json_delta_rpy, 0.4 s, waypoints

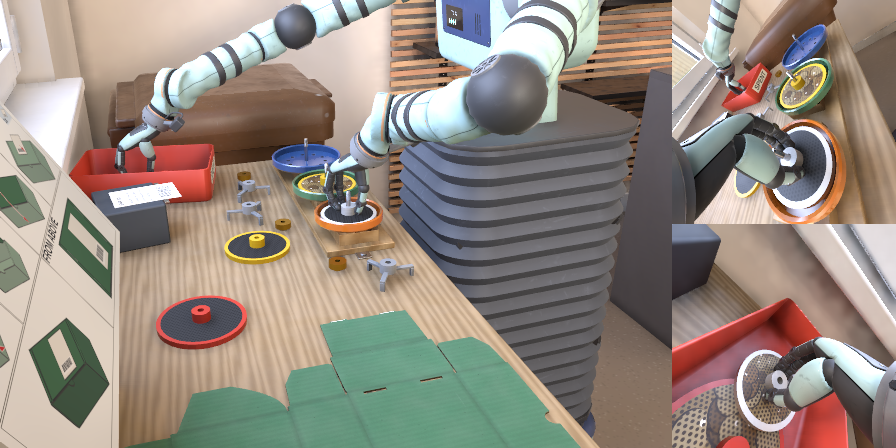R 690 -253 33, 0 0 -100, 99 -14 0, 22, tips 13 22 104, 21 56 106, 5 56 106. L 344 90 58, 0 -1 -100, -58 81 0, 24, tips 14 -20 105, 21 -56 106, 6 -57 105. Base. Camera 671 1127 529, -25 -87 -42, -96 29 -2

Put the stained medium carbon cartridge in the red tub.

{"right": {"position": {"x": -0.8, "y": -0.3, "z": 15.3}, "grip": 0.44, "thumb": {"thumb_x": 0.0, "thumb_y": -7.2, "thumb_z": 0.0}, "index": {"index_x": 0.0, "index_y": 6.8, "index_z": 0.1}, "middle": {"middle_x": 0.0, "middle_y": 6.6, "middle_z": 0.0}}, "left": {"position": {"x": 0.7, "y": 0.8, "z": 40.8}, "rotation": {"roll": 0.2, "pitch": -0.3, "yaw": -0.1}, "grip": 0.45, "thumb": {"thumb_x": -1.2, "thumb_y": 4.9, "thumb_z": 0.0}, "index": {"index_x": -1.2, "index_y": -7.8, "index_z": -0.6}, "middle": {"middle_x": -0.1, "middle_y": -6.8, "middle_z": 0.0}}, "base": {"forward": 0.3, "left": 0.1, "turn_left": 0.0}}
